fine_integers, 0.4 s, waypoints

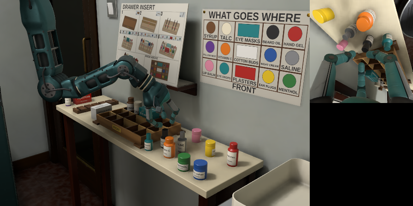R 442 -181 928, 40 18 -90, -61 79 -11, 32, tips 0 -25 153, 20 12 152, -20 12 152. Base. Camera -54 -1131 1335, 41 86 -31, 90 -44 -1
44247,-18066,92813,-9001,25338,498,3163,0,-2542,15251,2027,1170,15168,-2036,1176,15194,0,0,0

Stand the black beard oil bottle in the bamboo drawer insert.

44124,-18071,92120,-9603,25125,647,3319,0,-2497,15289,2123,1237,15201,-2132,1242,15228,-8,-2,1
